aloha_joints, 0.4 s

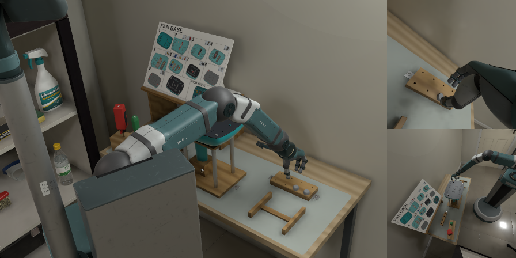R joints 76 75 65 3 0, 244 -682 96, 0 0 -100, 24 -97 0, 40, tips 15 20 124, 21 75 125, 4 74 125. Torso joints 716. Base. Camera -843 193 1194, 77 -34 -54, -45 -89 -7
[1.328, 1.305, 1.140, 0.056, 0.003, 0.41, 0.015, 0.020, 0.124, 0.021, 0.075, 0.125, 0.004, 0.074, 0.125, 0.716, 0.000, 0.000, 0.000]

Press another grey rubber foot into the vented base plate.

[1.344, 1.421, 1.027, 0.043, -0.005, 0.41, 0.015, 0.020, 0.124, 0.021, 0.075, 0.125, 0.004, 0.074, 0.125, 0.716, 0.000, 0.000, 0.000]
